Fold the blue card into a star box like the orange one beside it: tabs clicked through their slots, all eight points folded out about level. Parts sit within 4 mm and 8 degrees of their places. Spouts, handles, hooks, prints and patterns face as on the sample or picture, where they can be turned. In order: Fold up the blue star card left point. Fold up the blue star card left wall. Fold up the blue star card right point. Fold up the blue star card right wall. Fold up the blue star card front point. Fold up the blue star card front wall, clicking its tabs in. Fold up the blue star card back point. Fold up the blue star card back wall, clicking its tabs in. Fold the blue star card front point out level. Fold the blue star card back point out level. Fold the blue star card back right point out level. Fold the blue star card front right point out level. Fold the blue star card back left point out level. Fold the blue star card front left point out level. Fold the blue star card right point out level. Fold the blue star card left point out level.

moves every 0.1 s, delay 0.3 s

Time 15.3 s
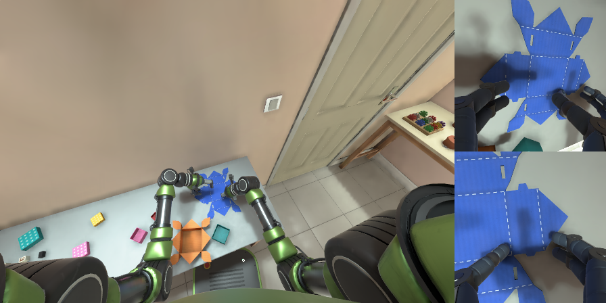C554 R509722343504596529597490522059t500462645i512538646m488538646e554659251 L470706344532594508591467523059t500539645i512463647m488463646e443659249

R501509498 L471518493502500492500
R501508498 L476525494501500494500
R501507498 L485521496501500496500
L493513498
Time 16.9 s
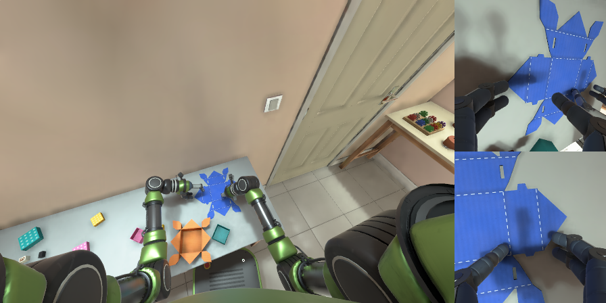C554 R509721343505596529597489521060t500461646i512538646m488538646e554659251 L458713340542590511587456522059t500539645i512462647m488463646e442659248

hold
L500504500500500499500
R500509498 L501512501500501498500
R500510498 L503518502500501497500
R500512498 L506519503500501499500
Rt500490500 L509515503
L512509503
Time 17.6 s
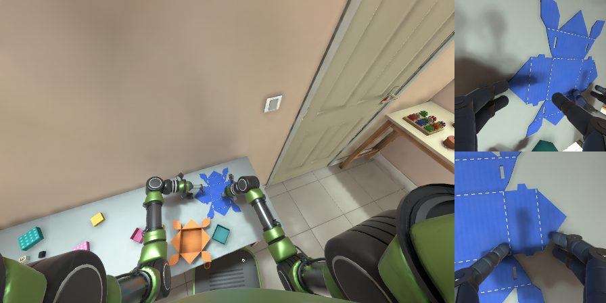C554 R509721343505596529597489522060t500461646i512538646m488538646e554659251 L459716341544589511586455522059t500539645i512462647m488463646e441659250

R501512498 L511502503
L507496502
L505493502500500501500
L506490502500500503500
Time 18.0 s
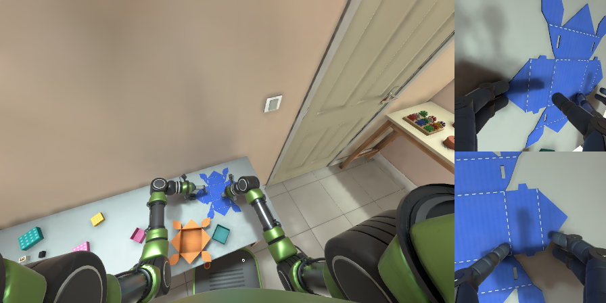C554 R509722343504596529597489522059t500462645i512538646m488538646e554659251 L462719342544589510587455521061t500539645i512461647m488461646e442659251

Rt500488501 L508488502499500505500i500504499m500505500
L510487502498500508500m500506500
L512485503498500508500i500506499m500507500
Rt500487501 L513482503498500507500i500507500m500508500
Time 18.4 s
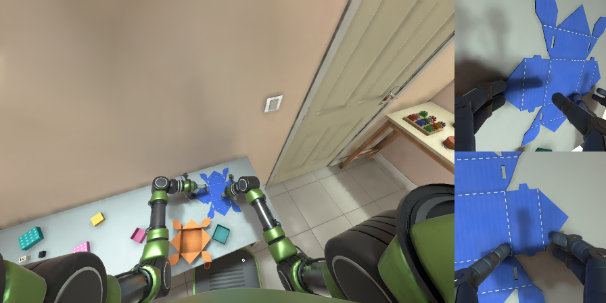C554 R509722343504596529597489522059t500462645i512538646m488538646e555659251 L464716342541591510588458521064t500539645i512458647m488458647e442659250

L514480503499500504500i500508500
L515480504499500502500i500507500m500507500
Rt500487501 L513484503m500505500
L508490502
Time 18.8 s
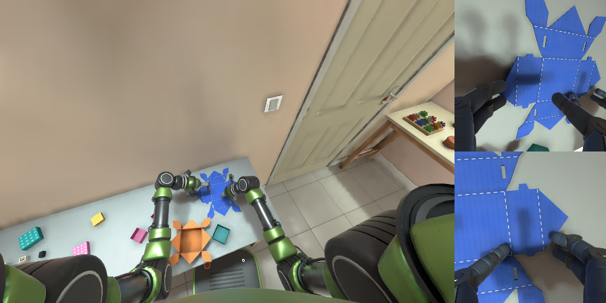C554 R509722343504596529597489522059t500462645i512538646m488538646e554659251 L467711343532594508592467522060t500539645i512462647m488462647e443659250

L499492500500500498500
L489490498501500496500i500501500
L479494495502500494500m500501500
R500510497 L471506493502500493500i500498500m500500499
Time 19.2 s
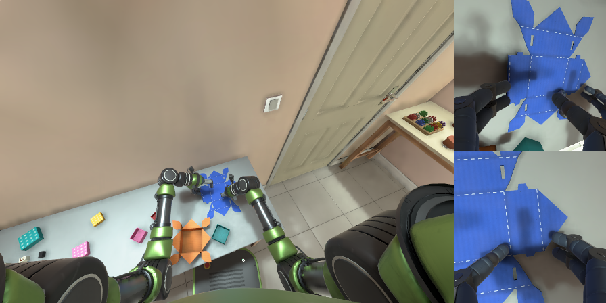C554 R509722343504596529597490522060t500461645i512538646m488538646e554659251 L470706344532594508592467522057t500539645i512465647m488465647e443659250

R500509497 L470518492502500493500i500497500m500497500
R500508497 L475524494501500493500i500497500m500496500
R500507498 L484521497
hold
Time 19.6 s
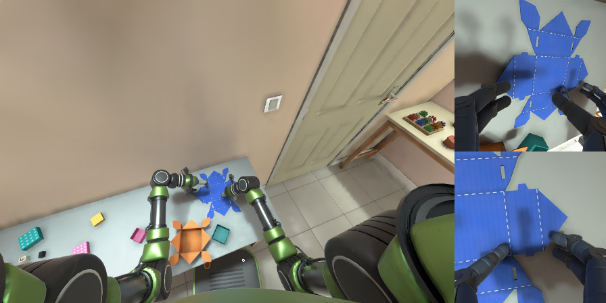C554 R509722343504596529597489522060t500461645i512538646m488538646e554659251 L462707342539592510589460522057t500539645i512464647m488465646e442659249

hold
L500501499
L500501499
Rt500488501
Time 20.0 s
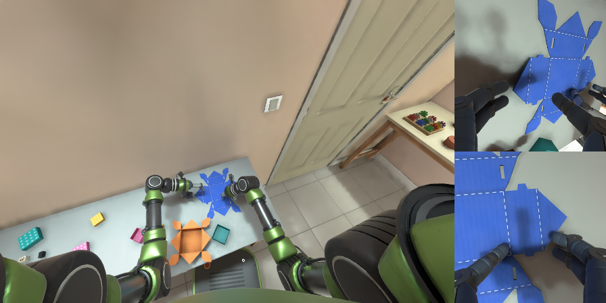C554 R509721343505596529597489521060t500461645i512538646m488538646e554659251 L458712341543590510587456521059t500539645i512463647m488462647e442659249

R500508497 L499502500501500499500
L498511500502500496500
L498519499503500491500
Rt500489501 L502519500504500486500
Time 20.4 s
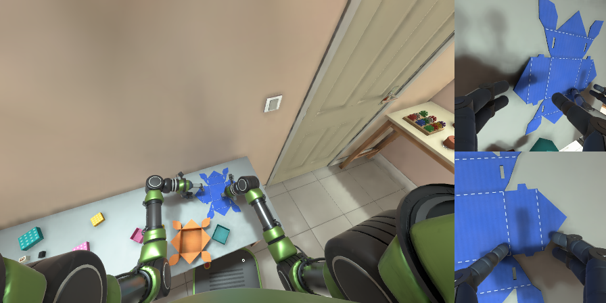C554 R509721343505596529597489522061t500460646i512538646m488538646e554659251 L458712341543590510587456521059t500539645i512463647m488462647e442659249

L507512502505500482500
L515504504505499480500
L520499506505499481500
L525495506503500486500
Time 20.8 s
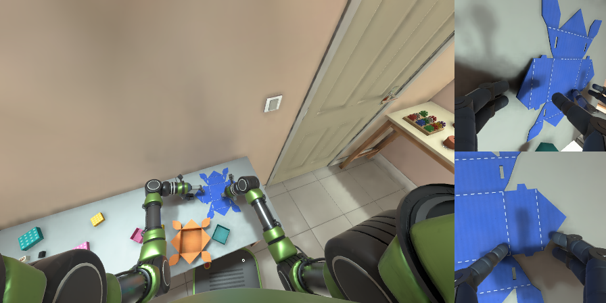C554 R509721343505596529597489521061t500460646i512538646m488538646e554659251 L459718341554583513581444519059t500539645i512463647m488462647e441659251

L527491506
L527484506501500497500
Rt500490501 L527478506
L529478507
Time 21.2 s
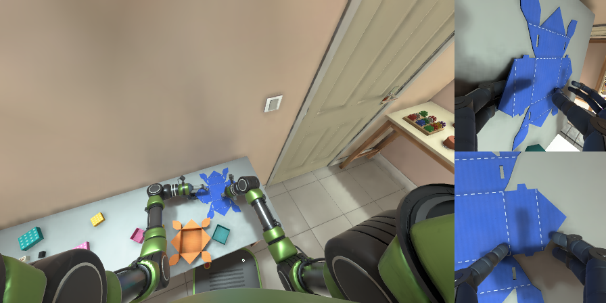C554 R509721343505596529597489521061t500460646i512538646m488538646e554659251 L467716343568571517569430517060t500539645i512462647m488462647e440659254

L532482507
L533493508
L532502508
L527511507m500501500
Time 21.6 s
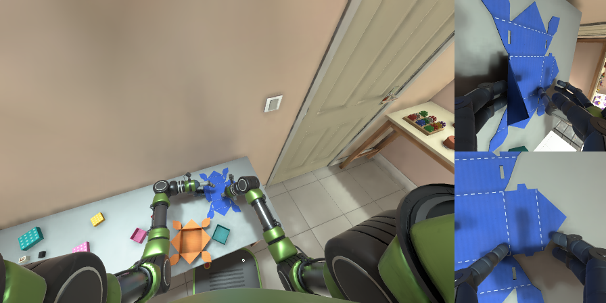C554 R509721343505596529597489521061t500460646i512538646m488538646e554659251 L477710345568571517569429517060t500539645i512461647m488461647e442659252

L521516505
L513518503
L508517502
Rt500491501 L503511501m500501500
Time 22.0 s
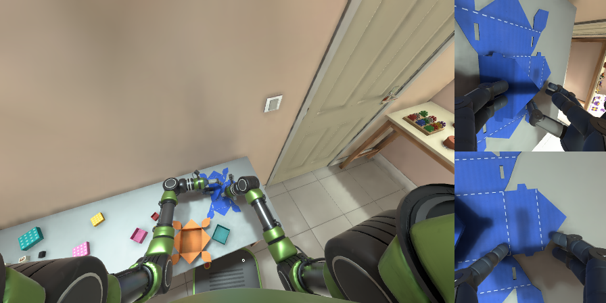C554 R509721343505596529597489521061t500460646i512538646m488538646e554659251 L486712348568571517569429517060t500539645i512462647m488461647e442659253

L501506500
hold
Li500499500
Li500498500
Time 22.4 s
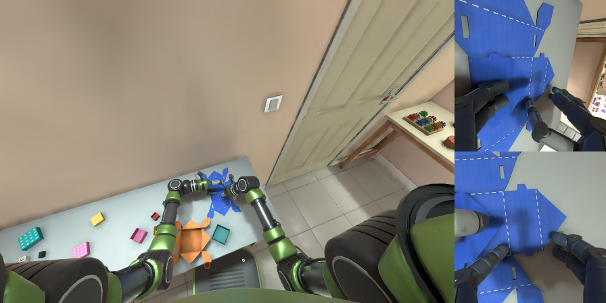C554 R509721343505596529597489521060t500460646i512538646m488538646e554659251 L488716348569571517569429517058t500539645i512463646m488463646e443659255

Lm500498500
hold
Li500497500
Rt500491501 Li500497501m500497501
hold
Li500496501
Lm500496501
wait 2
Rt500492501 Lm500496500
L500500499i500495500
L497492499m500495500
L492483497
L482476495m500498500
L475476493i500501500m500501500
R500506498 L477484494i500503500m500502500
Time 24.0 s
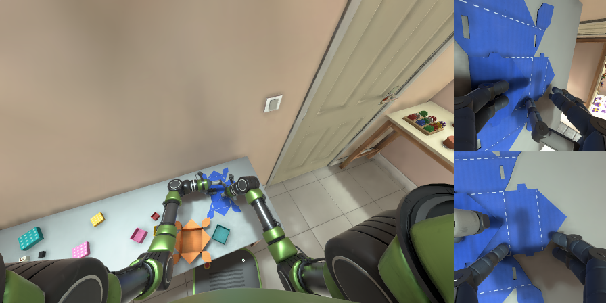C554 R509721343505596529597489521060t500460646i512538646m488538646e554659251 L488715348569571517569429517061t500539645i512460647m488461647e442659254

R500504498 L483492496499500501500
R500502498 L489498497m500502500
R501499498499500499500 L492499497499500502500
R502494499498499504500 L491500497499500507500
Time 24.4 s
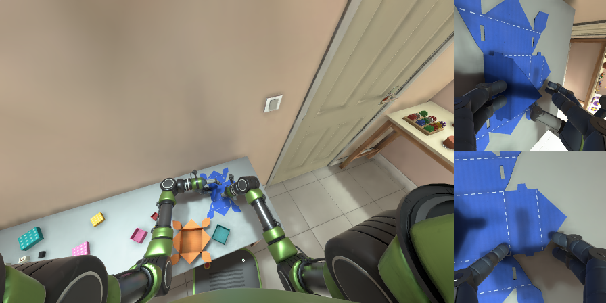C554 R509721343505596529597489521060t500460646i512538646m488538646e554659251 L481708346569571518569429517061t500539645i512460647m488461647e442659251

R504489502496498509500t500496500 L491501496498500513500
R505486510492498513500t500502499 L492504491501500519500
R507487516487498513500t500506499 L495507485504499521500
R508490521484498512500t500506499 L497510481508499522500
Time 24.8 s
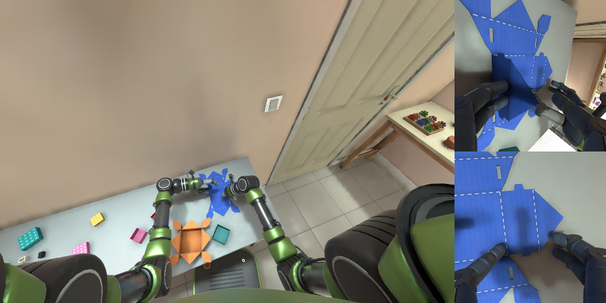C554 R509720342503596527597491522067t500454647i512538646m488538646e555659250 L478708345565574517572433518060t500539645i512461647m488462647e442659249

R509491523482497511500 L498511480509498523500
R509492522483498511500t500503500 L498512480509497523500
R510493520484498512500 L498511481507496523500
R510495514488499512500t500501500 L497511484504495523500
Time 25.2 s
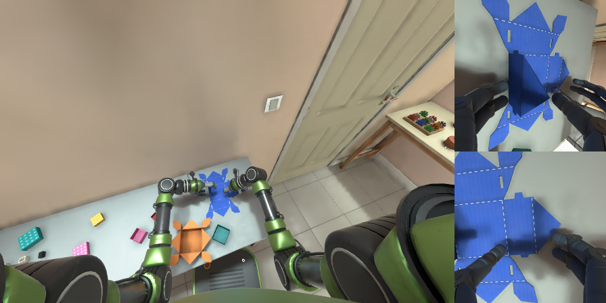C554 R511717347488598513597509524062t500459645i512538646m488538646e552659262 L475711341546586521586451516060t500539645i512461647m488462647e444659240

R510497509491500512500 L497510489500495523500
R510499505494500512500 L497510493497494523500
R510500503496500512500 L497509496496494522500
R509501502497500512500 L498511497495494521500
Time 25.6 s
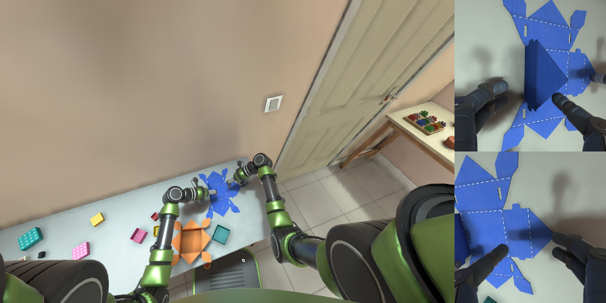C554 R514715353474596495594526523060t500461646i512538646m488538646e552657275 L474715335520594529595475517060t500539645i512461647m488462647e443658230

R508502501497500511500 L498513497496495520500
R505502500498500509500 L499515497497496515500
R503502500499500506500 L499515498498497510500
L499511498499498505500
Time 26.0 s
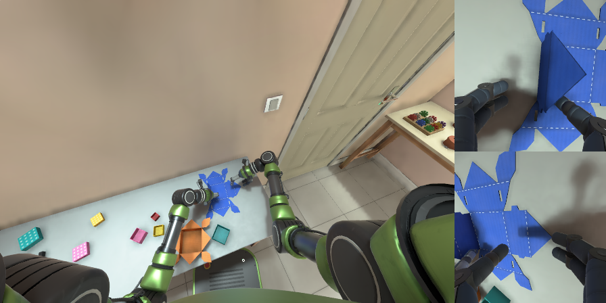C554 R517715354461591491589541522060t500461645i512538646m488538646e554656279 L472718334493597525597501524060t500539645i512461647m488462647e441659232

hold
L498507498
Lt500502501
Lt500502502
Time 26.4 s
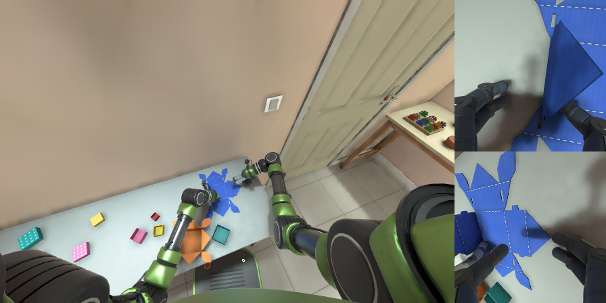C554 R518715355454588489586547521060t500461645i512538646m488538646e554656280 L472722334482596523595512527059t500538644i512461647m488462647e440659234

hold
Lt500503502
hold
R499500500
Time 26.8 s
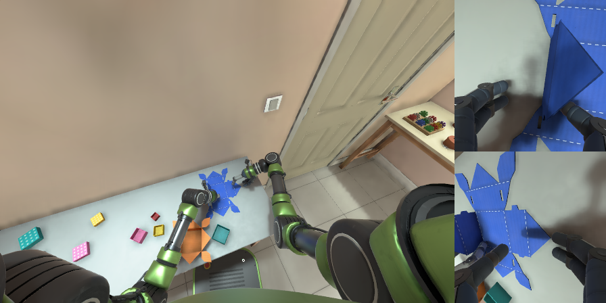C554 R518715355454588489586547521060t500461645i512538646m488538646e554656281 L472722334482596523596511527059t500537645i512461647m488462647e440659234

Lt500504501
hold
Lt500505502
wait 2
R500496500499500502500 L497499499t500506501
R501492500498500506500 L497492498
R502491501496500512500 L497491499
R504493500495500517500 L498493499499501501500t500501500
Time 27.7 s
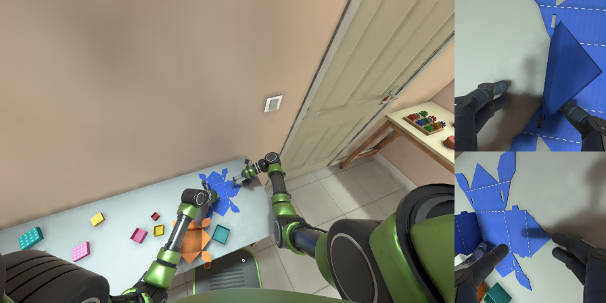C554 R517715355454588489586547521060t500461645i512538646m488538646e554656281 L472721334483596523596511527060t500538646i512461647m488462647e440659234

R504494499495500520500 L498499498500501500500t500497499
R504496499495500519500 L498504498
R502497499497500513500 L498510498500500500500t500497499
L498513499500499501500
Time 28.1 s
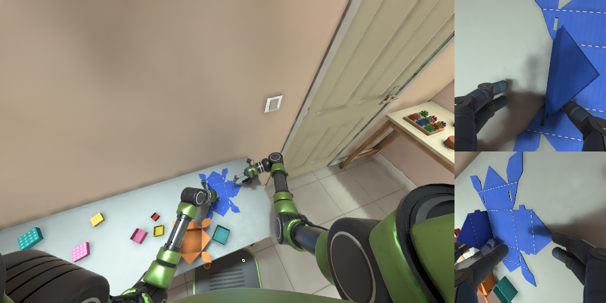C554 R518712355440579485577562518060t500461645i512538646m488538646e556654284 L471719333481596522596512527063t500542646i512461647m488462647e440659233

R500499499500500502500 L498511499
hold
R499500500
hold
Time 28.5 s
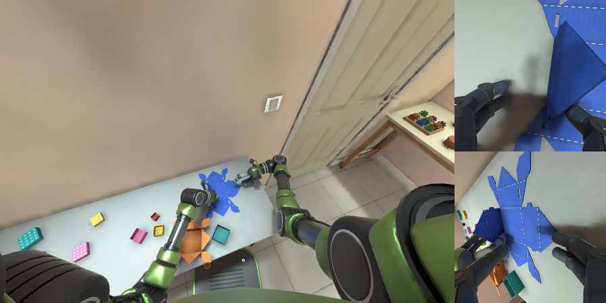C554 R518712355431571483569571516060t500461645i512538646m488538646e558653288 L471722334482596523595512527059t500538645i512461647m488462647e440659233

Lt500502501
hold
R499501499501500497500
R496503499502500492500
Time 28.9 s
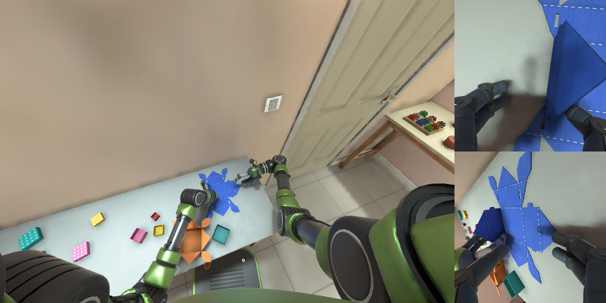C554 R518712355431571483569571517060t500461645i512538646m488538646e558653289 L471722334483596523596511527059t500538645i512461647m488462647e440659233

R494505498503500486500 Lt500503502
R492507499504500482500
R491509498505500481500
R491512499505500483500 L498509498
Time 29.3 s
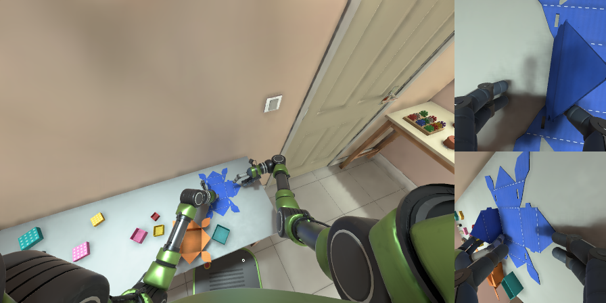C554 R517713355437576484574565518060t500461645i512538646m488538646e556654286 L471722334483596523596511527059t500538645i512461647m488462647e440659233

R492513498504500488500 L498510498t500503501
R492513498502500493500 L498511498t500504501
R491510498
R489506497500500498500 L497511498498500503500
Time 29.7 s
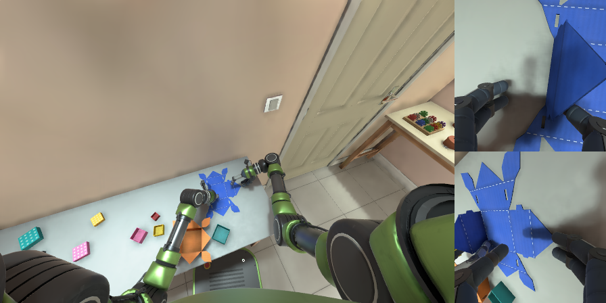C554 R515717355453588488585548521060t500461645i512538646m488538646e554655282 L471722334483596523596510527059t500538645i512461647m488462647e440659234

R490501498
R493496498 Lt500505502
R494493498500500499500 Lt500506502
R493490498501500498500m500497500
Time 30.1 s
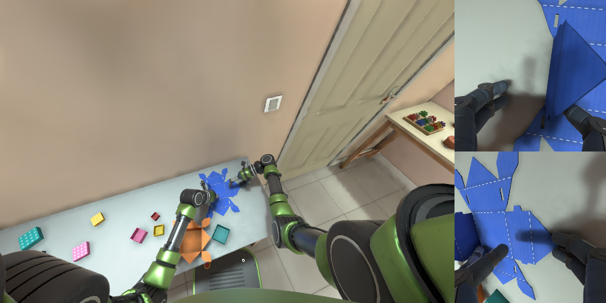C554 R512719355456589489587545521061t500461645i512538646m488539646e553656281 L471722334484596524596510527059t500538645i512461647m488462647e440659234

R491488498502500495500i500497500m500495500
R489487497502500492500i500495500 Lt500507502
R487485497502500492500m500492500 Lt500508501
R486482496501500493500i500493499
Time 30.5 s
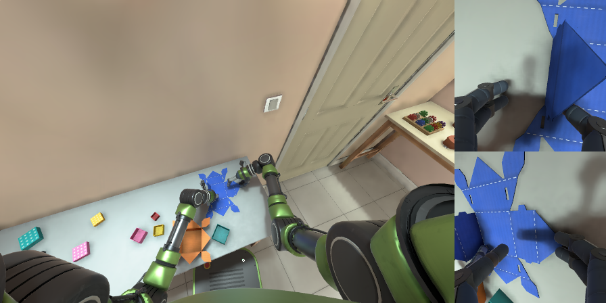C554 R511716354459591490588542521064t500461645i512542647m488543646e552656279 L471722334484596523596510527058t500537645i512461647m488462647e440659234

R485480496501500496500i500492499m500490500
R484480496i500492499m500490500 Lt500509501
R487483497i500494500 L498511498
R492490498500500500500
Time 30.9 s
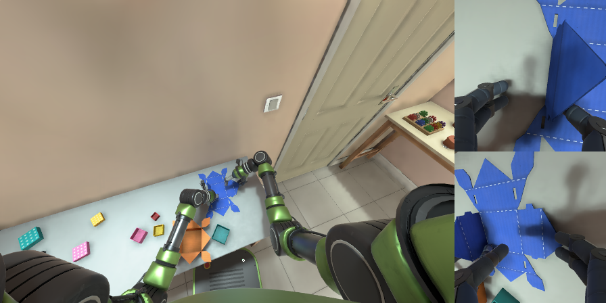C554 R507711353468594492592533522061t500461645i512539646m488539647e550657277 L471722334484596523596510527059t500538645i512461647m488462647e440659234

R501493500499500501500i500499500
R511491503499500504500i500502500m500498500 Lt500508502
R521494506498500506500i500503500m500499500
R528505508498500508500i500503500m500501500
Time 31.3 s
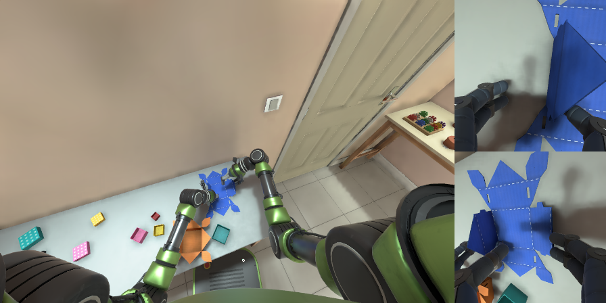C554 R504706353468595492592533522056t500461645i512534646m488534647e550657276 L471722334484596524596510527060t500539645i512461647m488462647e441659234

R529518508498500508500m500504500 L499510498
R524524506498500506500 L499508498
R515521504499500504500i500501500m500503500 Lt500509501
R507513502m500502500 L498508498
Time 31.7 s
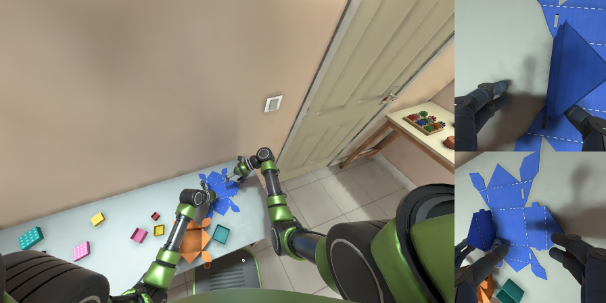C554 R512707355461591490589540522058t500461645i512537646m488535647e552656278 L471722334484596524596510527060t500538646i512461647m488462647e441659234

hold
Lt500509501
L499508498
hold
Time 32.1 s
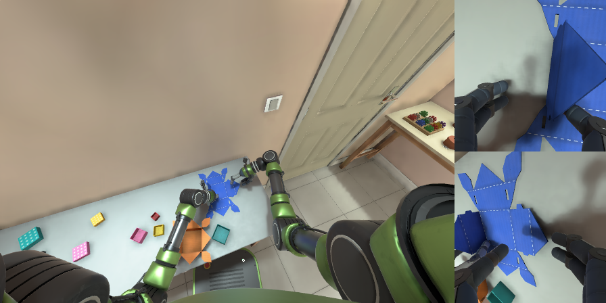C554 R516712355457590489587544521060t500461645i512537646m488537647e554656280 L471721334483596523596510527060t500539646i512461647m488462647e441659233

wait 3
R501500500
hold
hold
R501511501499500504500 Lt500508500
R501520502498499509500
R497520500496499515500
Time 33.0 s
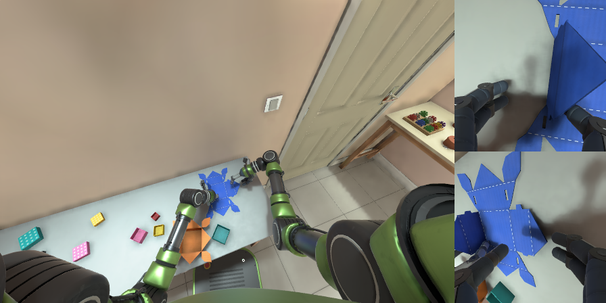C554 R516712355458590490587544521060t500461645i512537646m488538647e554656280 L471721334483596523596511527061t500539646i512461647m488462647e441659234

R492512498495499519500
R485503496495500520500
R479498495495500518500
R474494493497500513500
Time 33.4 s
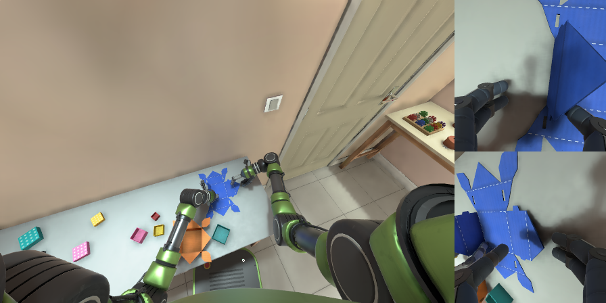C554 R515718356448584487582554521060t500461645i512538646m488538647e555654285 L471722334483596523596511527061t500540645i512461647m488462647e441659233

R472491492498500508500 Lt500507501
R473484492
R474478492 Lt500507502
R472478492
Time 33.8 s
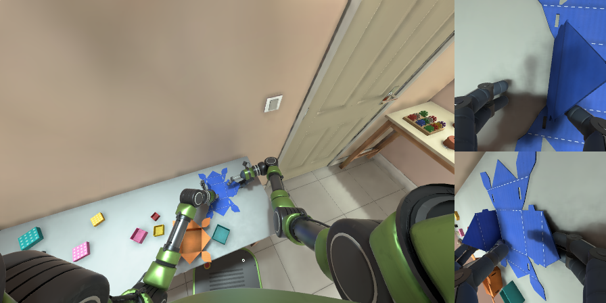C554 R508717354433572483570570518060t500461645i512538646m488538647e554653288 L470722334483596523596511527061t500539645i512461647m488462647e441659233

R468482491
R467493491
R467502491i500499501m500499500
R473511493
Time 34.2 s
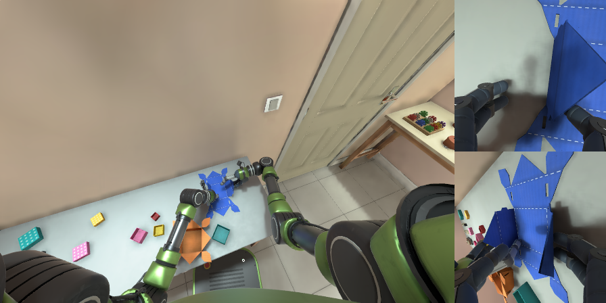C554 R499710351432571482569571517061t500461645i512539646m488539647e552655282 L471721334483596523596511527060t500539646i512461647m488462647e441659234

R479517494
R487518496
R492517497
R496512499
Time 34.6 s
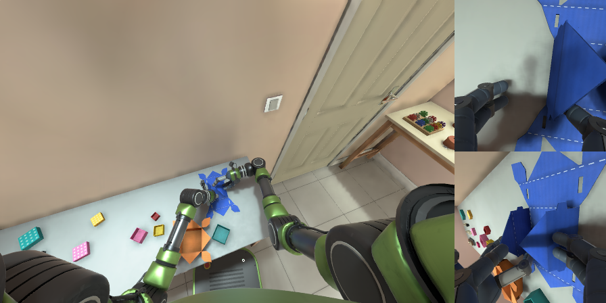C554 R488711349431571482569571517061t500461645i512539647m488538647e549655282 L471721334483596523596511527060t500539646i512461647m488462647e441659234

hold
Ri500500499 Lt500507500
hold
Ri500502500m500502500
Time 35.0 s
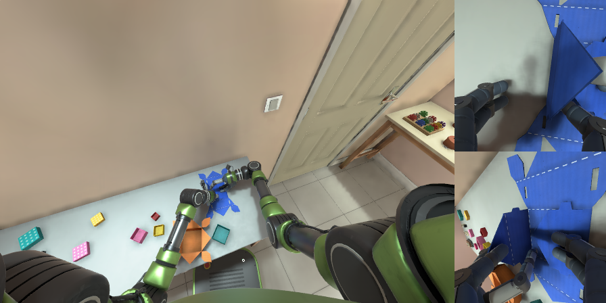C554 R485716348431570482568571517059t500461645i512537647m488537647e549655283 L471721334483596523596511527060t500539646i512461647m488462647e441659234

hold
Ri500503500
Rm500503500 Lt500507501
Ri500503500m500503501
Ri500504501m500504501
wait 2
Rm500504501
R501500499i500504501 Lt500507502
R503493500m500505501
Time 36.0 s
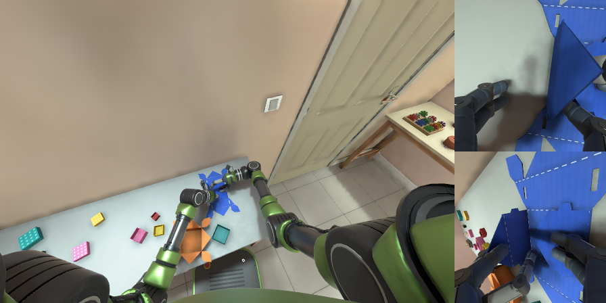C554 R485716348431571482569571517059t500461645i512537647m488537647e548655283 L471722334483596523596511527061t500540645i512461647m488462647e441659234

R507484501i500505500
R515477504i500503500 Lt500507501
R523477506i500499499 L499507498
R527483508500502500500m500500499 L499501499500500499500
R526491510500505500500i500497500m500498499 L500495500500501495500
R518498510500508499500m500497499 L501493503499504490500t500506501
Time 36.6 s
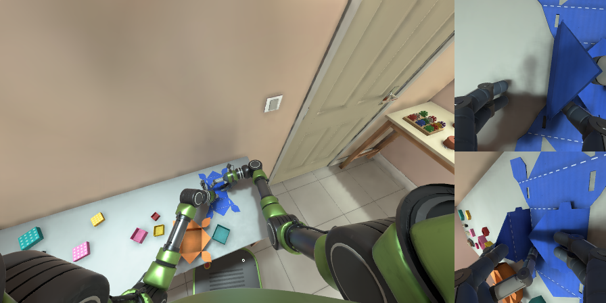C554 R488711349431571483568571517063t500461645i512541647m488541648e550656281 L471721334483596523596510527061t500539646i512461647m488462647e441659234

R509501510501511498500i500499500 L503493505498506486500t500500499
R502503510501513496500 L504495507496509483500t500495499
R498504510501514495500 L505497507494510481500t500494499
R497506511500515495500 L505496508493510481500
